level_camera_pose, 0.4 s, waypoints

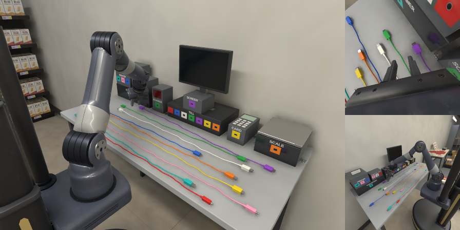R -220 490 1171, -26 86 43, 86 1 51, 32. Base. Camera 551, 0 44 90, 100 0 0
R445622543474586543586501551032 B500500500

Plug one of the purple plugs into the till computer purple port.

R451629555486584552583481553032
